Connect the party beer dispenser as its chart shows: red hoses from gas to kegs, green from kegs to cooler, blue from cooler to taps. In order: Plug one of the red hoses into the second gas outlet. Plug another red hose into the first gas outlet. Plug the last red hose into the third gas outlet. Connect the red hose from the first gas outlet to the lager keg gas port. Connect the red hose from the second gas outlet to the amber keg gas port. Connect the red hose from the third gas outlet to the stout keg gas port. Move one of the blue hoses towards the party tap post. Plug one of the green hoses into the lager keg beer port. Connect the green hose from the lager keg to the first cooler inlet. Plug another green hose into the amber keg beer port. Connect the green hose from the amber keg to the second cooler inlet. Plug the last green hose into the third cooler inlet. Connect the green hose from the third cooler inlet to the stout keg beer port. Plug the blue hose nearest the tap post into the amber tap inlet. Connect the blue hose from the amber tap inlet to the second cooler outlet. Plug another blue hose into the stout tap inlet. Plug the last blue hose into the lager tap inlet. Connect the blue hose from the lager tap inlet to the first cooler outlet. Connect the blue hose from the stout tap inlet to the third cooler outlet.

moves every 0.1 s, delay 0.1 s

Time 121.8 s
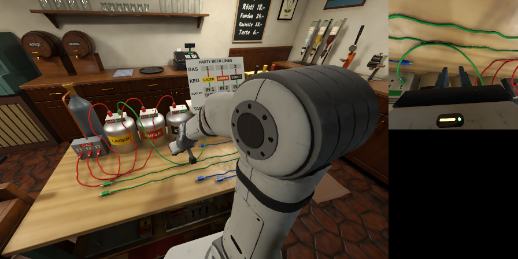C536 R476628366470588538422500437027e526519278

R442500457500469501500
R439500461500468501500
R436500467500468501500
R433500472499469501500
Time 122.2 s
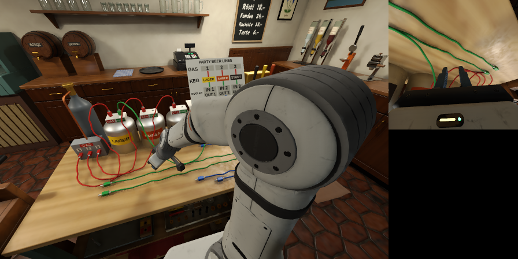C536 R451628349456587521457500410027e522520279

R432500476499469501500
R431500480500469501500
R431500484500469502500
R431500488500470502500
